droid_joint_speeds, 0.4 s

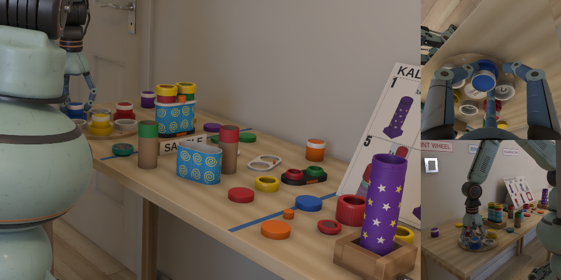R joints -51 38 113 -17 24 46, 261 360 47, 1 1 -100, 94 34 1, 51, tips 0 -33 147, 28 16 146, -30 18 147. Torso joints 261. Base. Camera -523 -990 451, 66 68 -30, 73 -68 6

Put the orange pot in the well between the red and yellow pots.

[-0.02, -0.16, 0.03, 0.07, 0.13, -0.07, 0.50, 0.000, -0.025, 0.000, 0.022, 0.013, 0.001, -0.025, 0.012, -0.001, 0.000, 0.000, 0.000, 0.000]
